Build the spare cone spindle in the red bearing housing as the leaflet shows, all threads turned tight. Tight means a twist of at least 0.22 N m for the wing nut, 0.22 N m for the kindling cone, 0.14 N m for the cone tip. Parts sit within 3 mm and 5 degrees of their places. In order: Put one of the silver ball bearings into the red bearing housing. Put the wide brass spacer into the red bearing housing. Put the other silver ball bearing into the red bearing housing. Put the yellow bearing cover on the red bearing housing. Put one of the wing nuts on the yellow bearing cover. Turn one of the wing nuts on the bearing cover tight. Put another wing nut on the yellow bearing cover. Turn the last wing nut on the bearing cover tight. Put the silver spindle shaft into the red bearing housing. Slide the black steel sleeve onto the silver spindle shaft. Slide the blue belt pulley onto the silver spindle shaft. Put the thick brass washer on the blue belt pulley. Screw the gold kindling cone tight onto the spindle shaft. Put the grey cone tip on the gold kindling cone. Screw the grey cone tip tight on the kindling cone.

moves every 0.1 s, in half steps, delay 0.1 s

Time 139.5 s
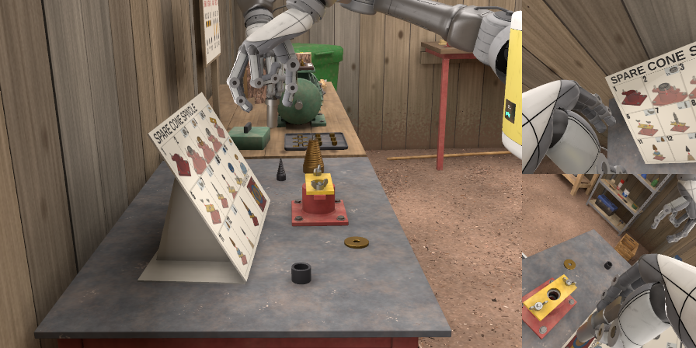C516 R514548580499600501528501404015t516534634i526564636m507566635r489547560e571497658 L504538499501600500595499531054t513484634i525414636m507414635r489456572e570478430

R606516416498438498500t501523492e468512467
R585554435499452496500t501523492e467528471
R556586458499468496500t501523492e468544479
R527602481t501523492e476552490
R510592496t501523492e483550497
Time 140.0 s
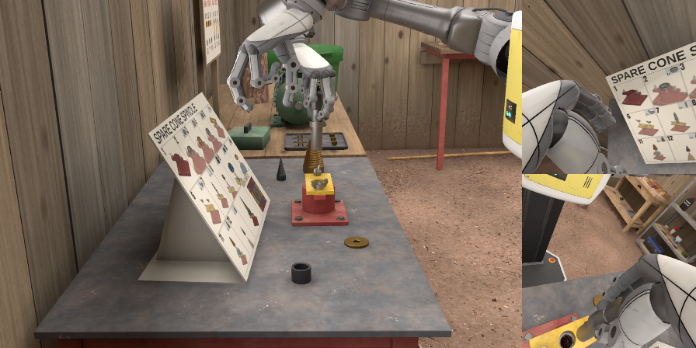C516 R532560566500600500560501420015t516534634i526564636m507566635r489547560e565501653 L504538498500600501595499531054t513484634i525414636m507414635r489456572e570478430

R504572501t501523492e488542498
R504542499t501523492e491526497
Rt501523492
Rt501523492
R502494500t501523492
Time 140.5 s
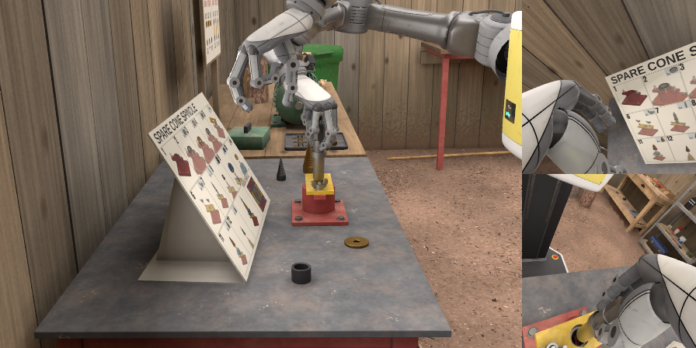C516 R532574566500600500560500420015t516534634i526564636m507566635r489547560e563509653 L504538498500600500595499531054t513484634i525414636m507414635r489456572e570478430

Rt501523492
R500498502t501523492
R499502504498500498500t501523492
R499510504497500496500t501523492
R500520502499500496500t501523492
R502522500t501523492
